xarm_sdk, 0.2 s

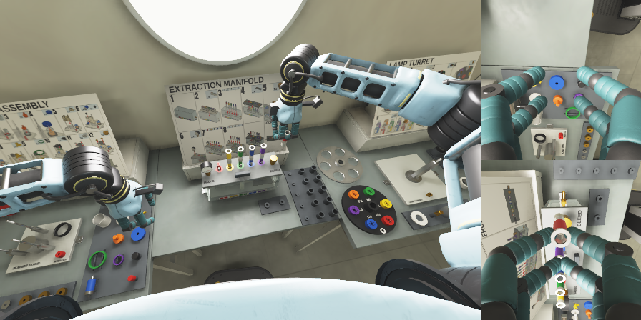R 509 -171 286, 0 -1 -100, -100 -9 0, 7, tips 19 -12 130, 19 12 131, -19 5 128, -19 -5 128. L 317 243 220, 0 0 -100, -99 -12 0, 32, tips 19 24 131, 19 -24 131, -19 -24 131, -19 23 131. Base. Head -5 55. Camera 125 -6 716, 57 -5 -82, -9 -100 0
right.set_servo_cartesian([509.2, -171.2, 286.1, -179.9, -0.3, -84.9])
right.set_gripper_position(55)
right.move_thumb(18.7, -11.9, 129.6)
right.move_index(18.6, 11.5, 130.9)
right.move_middle(-18.6, 4.9, 127.6)
right.move_ring(-18.6, -4.5, 127.7)
left.set_servo_cartesian([316.7, 243.4, 220.0, -179.8, -0.2, -82.9])
left.set_gripper_position(242)
left.move_thumb(19.1, 23.9, 131.1)
left.move_index(18.6, -24.1, 131.1)
left.move_middle(-18.6, -23.6, 130.8)
left.move_ring(-18.6, 23.5, 130.7)
base.move(0.0, 0.0, 0.0)
head.move(-5.1, 55.1)

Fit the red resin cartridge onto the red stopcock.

right.set_servo_cartesian([503.3, -103.8, 325.5, -180.2, -0.1, -84.8])
right.set_gripper_position(0)
right.move_thumb(18.7, 14.2, 114.2)
right.move_index(18.6, -30.4, 97.9)
right.move_middle(-18.6, -26.1, 103.0)
right.move_ring(-18.6, 27.5, 101.7)
left.set_servo_cartesian([316.8, 243.6, 220.0, -179.8, -0.2, -82.9])
left.set_gripper_position(241)
left.move_index(18.6, -23.9, 131.1)
left.move_middle(-18.6, -23.2, 130.8)
left.move_ring(-18.6, 23.7, 130.7)
base.move(0.1, 0.0, 0.0)
head.move(-5.3, 55.0)
